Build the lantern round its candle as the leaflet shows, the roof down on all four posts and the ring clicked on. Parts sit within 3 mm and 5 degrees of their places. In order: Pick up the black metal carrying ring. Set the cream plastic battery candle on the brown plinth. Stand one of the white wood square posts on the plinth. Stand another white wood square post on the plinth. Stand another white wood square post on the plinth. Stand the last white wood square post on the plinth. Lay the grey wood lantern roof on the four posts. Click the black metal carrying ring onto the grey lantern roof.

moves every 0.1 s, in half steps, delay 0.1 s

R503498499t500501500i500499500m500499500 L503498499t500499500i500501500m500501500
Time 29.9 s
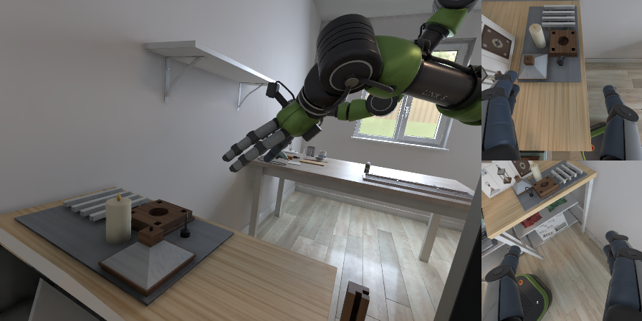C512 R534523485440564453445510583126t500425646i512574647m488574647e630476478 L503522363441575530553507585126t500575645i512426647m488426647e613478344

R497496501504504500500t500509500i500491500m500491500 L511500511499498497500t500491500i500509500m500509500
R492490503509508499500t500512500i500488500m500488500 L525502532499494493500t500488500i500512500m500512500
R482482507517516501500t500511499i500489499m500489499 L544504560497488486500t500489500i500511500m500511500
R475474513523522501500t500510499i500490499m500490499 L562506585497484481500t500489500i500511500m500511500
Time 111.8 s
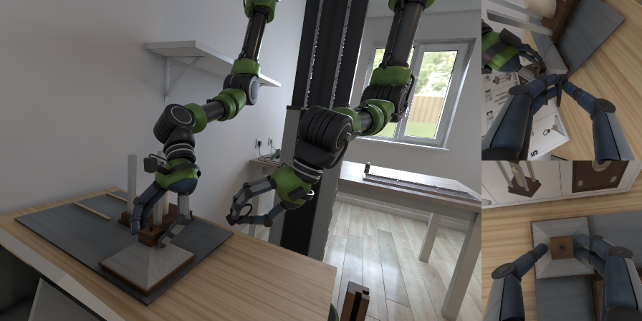C512 R459560352474587458413497549043t500470645i512530647m488530646e494481456 L500551360420560498559580514004t500510645i512488648m488489647e595483418

Rt500504500i500495500m500495500
Rt500504500i500495500m500496500
Rt500504500i500495500m500496500
Rt500504500i500499500m500499500
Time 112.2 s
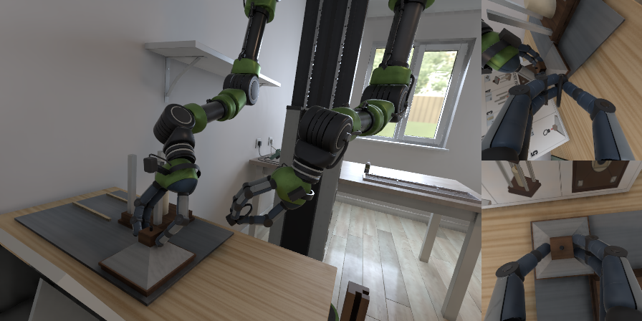C512 R459560351474587458413497549031t500475645i512524647m488524646e494481456 L500551360420560498559580514004t500510645i512488648m488489647e595483418

Rt500505499i500496499m500496499
Rt500517493i500486495m500486495
Rt500528486i500477491m500477491
Rt500530485i500475490m500474490
R501500503498500499500i500475490
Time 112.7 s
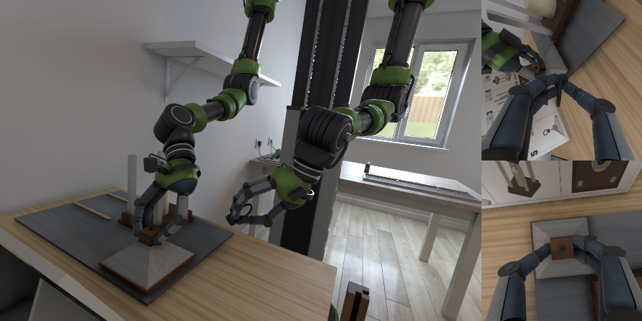C512 R458560352473587458413497549026t500479644i512522646m488523646e494481456 L500551360420560498559580514004t500510645i512488648m488489647e595483418

Rm500473490
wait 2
R502476501 L499498502497510501500
R500448500498502499500 L498498504494520500500
R488414493499508497500 L498498506490530498500
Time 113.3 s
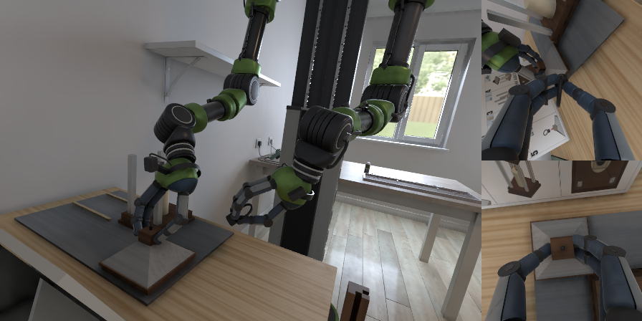C512 R459559352473587458413497549026t500479644i512522646m488523646e494481457 L500551360420559498559580513004t500510645i512488648m488489647e594483418

R475390487499518497500 L499500508486538496500
R461374484502526496500 L500500511484544497500
R451370482502530496500 L500500511482548497500
R447366486502528496500 L496500509482548497500
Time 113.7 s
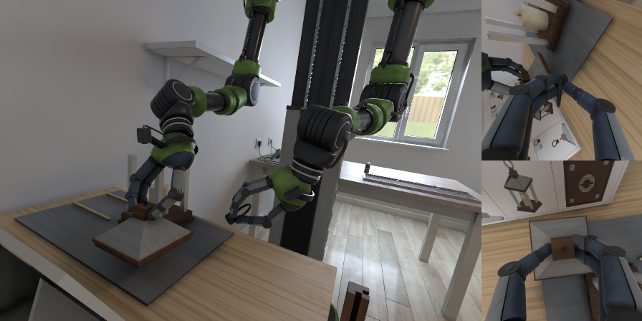C512 R454542349471587461418498557025t500480644i512522646m488522646e495481458 L500551362422561511561579493004t500510645i512488648m488489647e592482416

R449366498501522498500i500473489 L496500509482548497500
R453364515 L496500509483548495500
R459368535 L497498512483548495500
R473386564502498501500 L495498511482548497500
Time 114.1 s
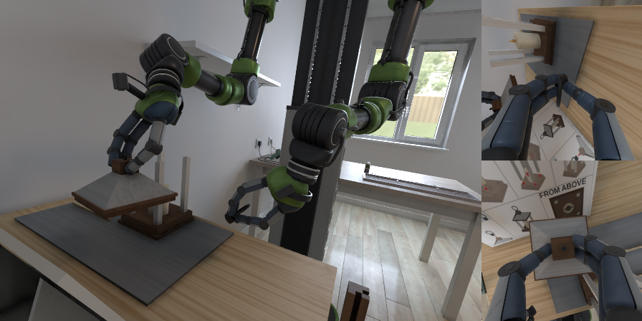C512 R447524348468588464424499565025t500480644i512522646m488522646e493480456 L499551363427564524558577473004t500510645i512488648m488489647e590482414

R488408595502490501500 L497498512484548497500
R503434621501484503500 L496498509484548497500
R513456634501480503500 L495498511482548497500
R521480641500480504500 L495498511482548497500
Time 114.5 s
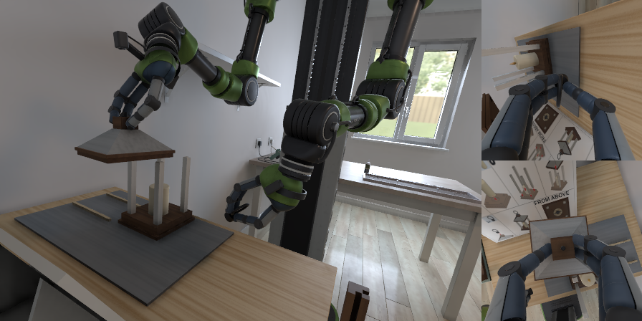C512 R443508361469588463422499563025t500480644i512522646m488522646e494482461 L498551365436568536549572451004t500510645i512488648m488489647e587481411

R525496641500480504500 L495500511482548497500
R527514637500480504500 L496500509483548495500
R524528623500482504500 L498500510483546495500
R518540590500488504500t500527487m500474489 L496498509486540496500
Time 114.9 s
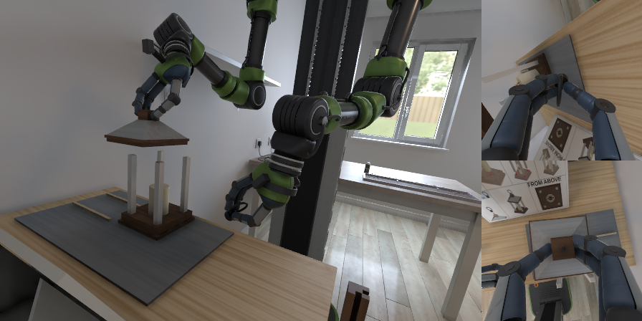C512 R446506385471587460415496553025t500480644i512522646m488522646e506484478 L498552367451574546533564431004t500510645i512488648m488489647e582480409

R513546556 L499498508488532497500
R508536527 L500498506494520500500
R506520511502498501500 L501498503496512500500
hold
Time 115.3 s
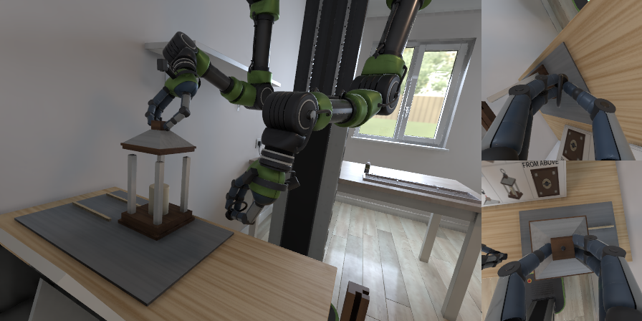C512 R448513394471586458413495549025t500480644i512522646m488522646e511483483 L497552368460578549522560423004t500510645i512488648m488489647e581479408

hold
hold
hold
hold
R504502500503502503500
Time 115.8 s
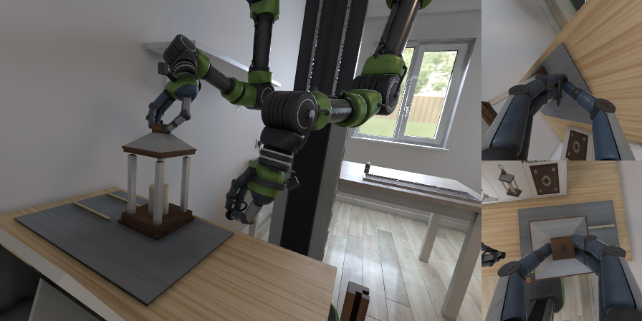C512 R448513395471587459413495549025t500480644i512522646m488522646e511483483 L497552368461578549520559422004t500510645i512488648m488489647e581479408

R505506498507504505500
R505510498
R504512500
R504512502
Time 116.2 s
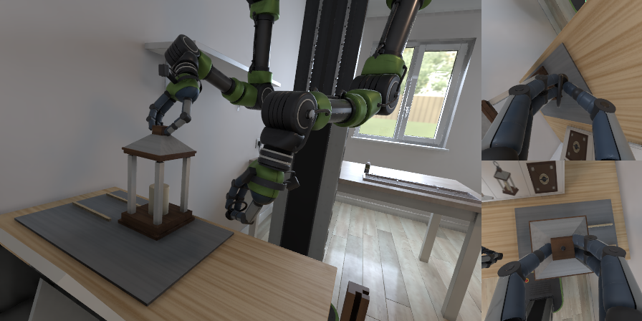C512 R448515394469587462414492550025t500480644i512522646m488522646e511483483 L497552368461578549520559422004t500510645i512488648m488489647e581479408

R502512501
R502512501
R502510501
R504506502
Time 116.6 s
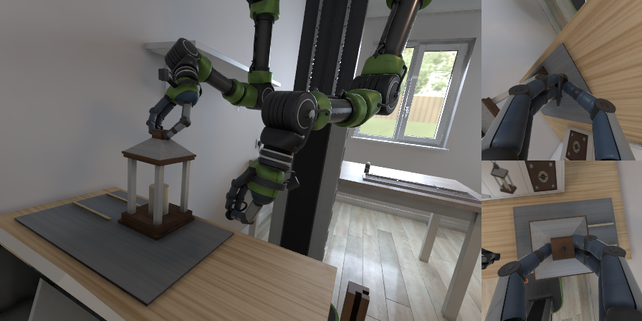C512 R448517394469587462414491550025t500480644i512522646m488522646e511483483 L497552368461578549520559422004t500510645i512488648m488489647e581479408

hold
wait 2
R501504503t500520492i500479492m500480492
Rt500507498i500493498m500493498
Rt500499500i500501500m500501500
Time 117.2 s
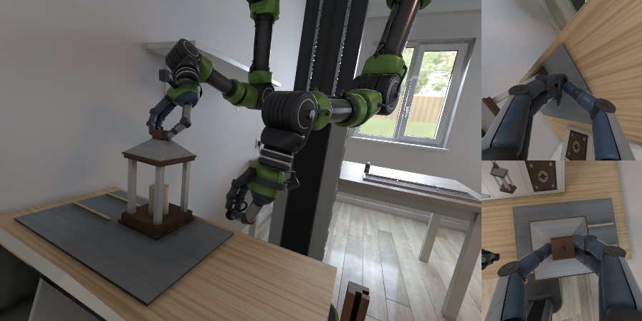C512 R448517394469587462414491550026t500479644i512522646m488522646e511483484 L497552368461578549520559422004t500510645i512488648m488489647e581479408

Rt500498500i500502500m500502500
R502504501t500497500i500503500m500503500
Rt500496500i500504500m500504500
R502500501t500494501i500504500m500504500
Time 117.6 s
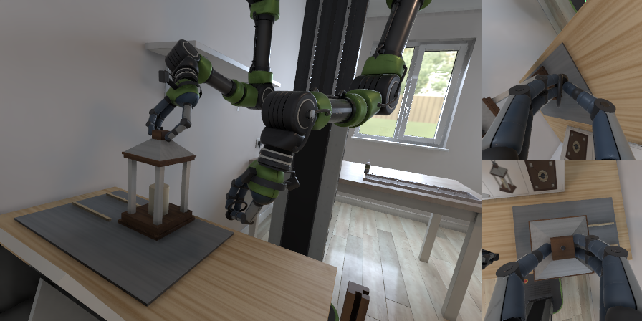C512 R448518394469587462414491550031t500476644i512525647m488525646e511483484 L497552368461578549520559422004t500510645i512488648m488489647e581479408

hold
R503494503 L499496502
R508476508 L488482508496506500500
R515456515 L474464515489514500500
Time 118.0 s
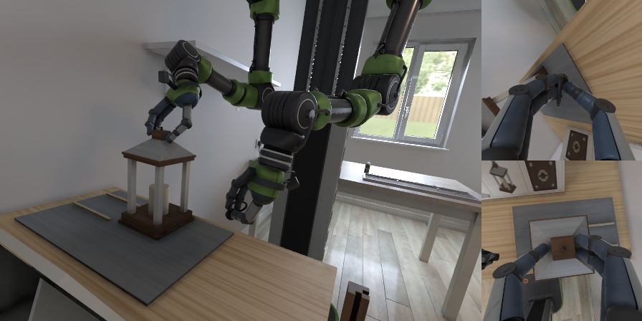C512 R448518394469587462414491550041t500471645i512529647m488529646e512483484 L497551368461578549520559422004t500510645i512488648m488489647e581479408

R527440522499498502500 L455442524481522499500
R544440529498494506500 L441424532476530496500
R571462537496484514500 L432410537472534495500
R598492541494474519500 L427404539471538492500
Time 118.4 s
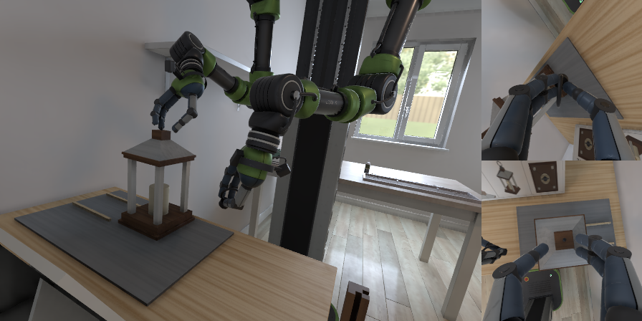C512 R452510397468587461414491550041t500471645i512529647m488529646e514483486 L491544371466582546513552416004t500510645i512488648m488489647e578479409

R615518546491468522500 L426402541471538492500
R621532547490466524500 L424400542472538490500
R619540546486468522500 L422402541472538490500
R614544544485472520500 L421402543472538490500
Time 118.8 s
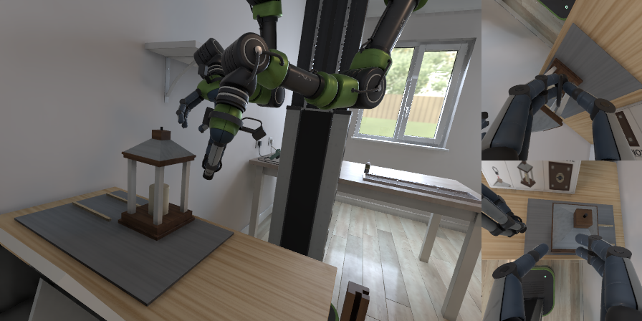C512 R470512404465580451408481535041t500471645i512529647m488529646e528475507 L478528377481591536494536407004t500510645i512488648m488489647e566475410

R594538540485478515500 L419406542472538490500
R571530532487484510500 L419408544472538490500
R545518521 L417412547469538491500
R523508512495496502500 L415416553469538491500
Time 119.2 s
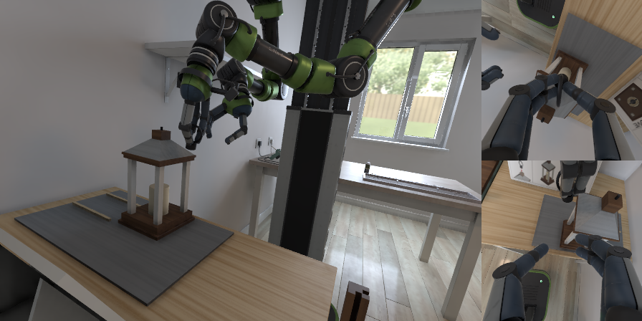C512 R483517410465574442406476526041t500471645i512529647m488529646e531469520 L467515382492596526478524405004t500510645i512488648m488489647e556470411

R511502505 L412426560472536490500
L413442563473534491500
L433474552481526494500
L459506535486516496500
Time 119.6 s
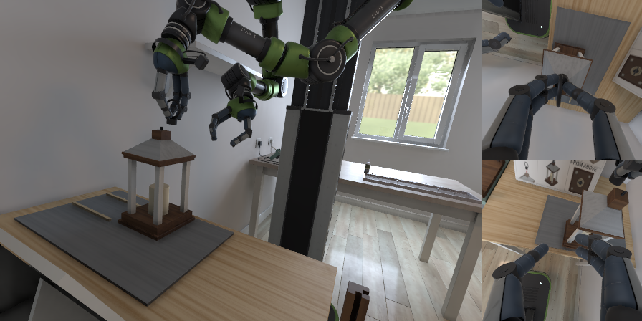C512 R486518411465572440406476525041t500471645i512529647m488529646e531467524 L451502392502600509458509410004t500510645i512488648m488489647e540459417

L482518516
hold
L501504503
hold
